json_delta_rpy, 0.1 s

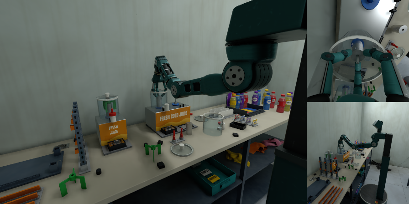R 693 -36 251, 0 0 -100, -96 27 0, 34, tips 0 -26 153, 21 12 152, -22 13 152. Base. Camera -185 466 452, 86 -45 -24, -47 -88 -4

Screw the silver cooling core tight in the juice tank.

{"arm": {"grip": 0.11}}
